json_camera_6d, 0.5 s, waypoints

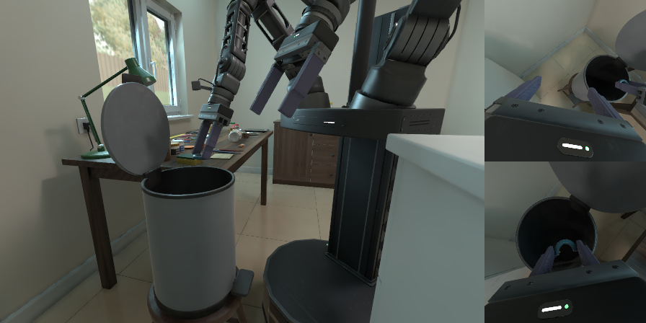R -119 -25 641, -34 94 -2, -59 -19 79, 53. L 52 -99 403, -49 87 4, -34 -23 91, 110. Camera 987, 0 -97 -25
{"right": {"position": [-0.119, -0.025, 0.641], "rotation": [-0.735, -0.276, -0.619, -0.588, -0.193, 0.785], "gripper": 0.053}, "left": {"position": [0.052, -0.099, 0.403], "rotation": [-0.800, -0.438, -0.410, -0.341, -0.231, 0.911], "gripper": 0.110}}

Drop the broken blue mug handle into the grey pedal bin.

{"right": {"position": [-0.119, 0.068, 0.621], "rotation": [-0.632, -0.265, -0.728, -0.714, -0.167, 0.680], "gripper": 0.043}, "left": {"position": [0.052, -0.099, 0.403], "rotation": [-0.800, -0.437, -0.410, -0.341, -0.231, 0.911], "gripper": 0.110}}
